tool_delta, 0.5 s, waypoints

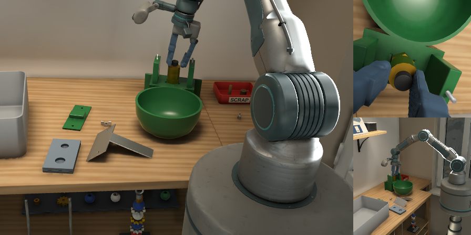R 38 566 1343, -15 99 1, -99 -15 6, 29. Base. Camera 741, 5 50 86, 100 -9 0

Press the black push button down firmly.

R501498480516500500485 B500500500
